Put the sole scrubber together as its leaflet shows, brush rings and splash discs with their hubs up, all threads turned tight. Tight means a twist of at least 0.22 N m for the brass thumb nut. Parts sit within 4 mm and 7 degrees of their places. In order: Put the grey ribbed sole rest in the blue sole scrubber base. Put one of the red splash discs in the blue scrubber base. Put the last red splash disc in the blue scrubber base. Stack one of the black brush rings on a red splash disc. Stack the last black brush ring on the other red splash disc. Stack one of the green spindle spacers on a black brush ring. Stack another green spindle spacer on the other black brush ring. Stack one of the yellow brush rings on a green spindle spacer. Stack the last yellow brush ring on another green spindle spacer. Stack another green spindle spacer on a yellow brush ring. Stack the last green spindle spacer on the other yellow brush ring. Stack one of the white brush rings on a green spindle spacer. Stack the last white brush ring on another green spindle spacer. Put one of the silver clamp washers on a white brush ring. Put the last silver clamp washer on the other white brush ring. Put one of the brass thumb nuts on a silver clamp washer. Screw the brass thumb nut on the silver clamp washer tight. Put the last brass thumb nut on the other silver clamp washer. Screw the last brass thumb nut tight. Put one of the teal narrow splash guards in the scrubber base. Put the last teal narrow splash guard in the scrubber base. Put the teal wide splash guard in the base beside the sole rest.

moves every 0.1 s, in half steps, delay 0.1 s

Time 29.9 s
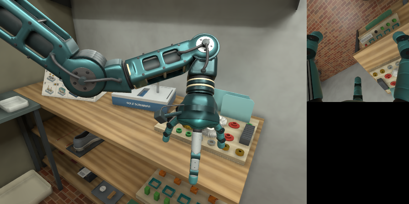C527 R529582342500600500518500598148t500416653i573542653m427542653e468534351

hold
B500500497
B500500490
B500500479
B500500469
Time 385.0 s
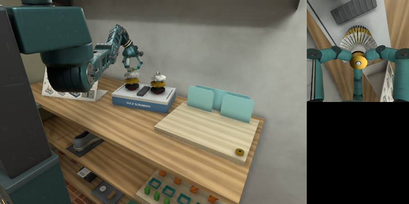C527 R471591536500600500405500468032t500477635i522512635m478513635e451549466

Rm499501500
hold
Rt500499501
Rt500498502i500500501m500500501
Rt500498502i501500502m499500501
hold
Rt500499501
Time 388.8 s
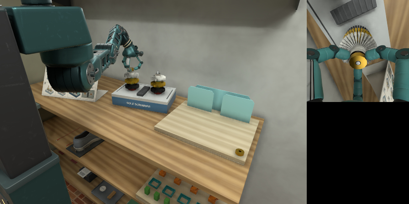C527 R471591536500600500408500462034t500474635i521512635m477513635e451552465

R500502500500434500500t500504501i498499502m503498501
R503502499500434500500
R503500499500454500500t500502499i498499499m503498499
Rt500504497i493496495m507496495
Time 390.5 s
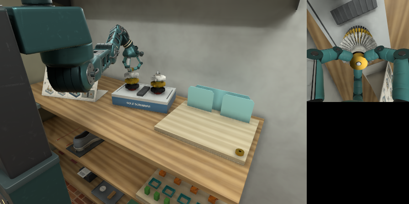C527 R471591536500600500406500467027t500480634i519511635m480511635e451549466

Rt500501499i497498499m503498499
Rt500499500i500500501m500500501
Rt500499500i501500500m499500500
Rt500498499i501501499m499501499
Rt500498500i501501499m498501499
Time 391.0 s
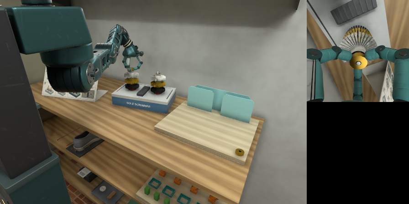C527 R471591536500600500405500468031t500478635i521512636m479512636e451548466

Rt500497500i502501499m498501499
hold
Rt500499500m499500500
Rt500498501i501500501m500500501
Rt500498501m500500501
Rt500498501m499500501
Rt500498501i501500501
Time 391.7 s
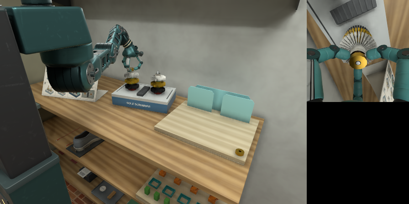C527 R471591536500600500405500468038t500473636i524514636m476514636e451548466

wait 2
R500476500500496500500t500497500i503501500m497501500
R503456499500494500500
R521454495
R544466490500502500500
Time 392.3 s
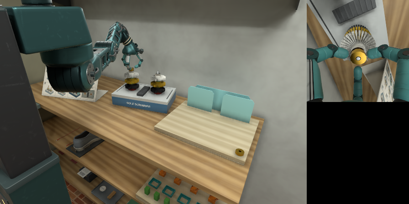C527 R471585535500600500406500465043t500470636i526515636m474515636e452545466

R573480486502506501500
R596492481502508501500
R606496476502510501500
R609494475504512499500
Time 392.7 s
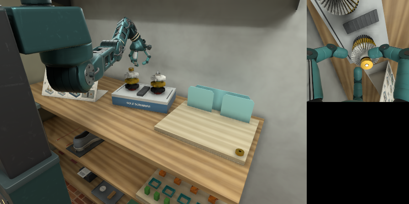C527 R489581532500600501405500470044t500470636i526515636m474515636e463546464

R606500472503512499500
R604506469502510501500
R601516466502510501500
R598530458500510500500
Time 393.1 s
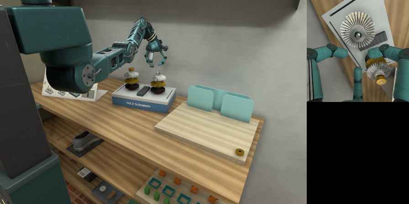C527 R512581525499600503402500478044t500470636i526515636m474515636e476547461

R590540451498510499500
R580546442497510501500
R570548434499510502500
R562550427500510500500
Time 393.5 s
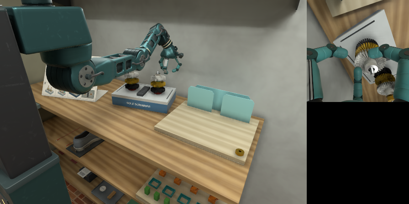C527 R531591514499600502401499486044t500470636i526515636m474515636e487559454

R558548421498510499500
R556544416497508501500
R554538413497508501500
R553534411498510499500
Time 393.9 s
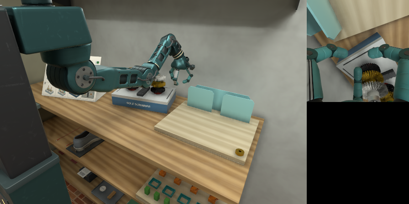C527 R544601496498600502400498493044t500470636i526515636m474515636e494575444

R550530407498510499500
R549528405500510500500
R549526405500510500500
R547526404498510499500
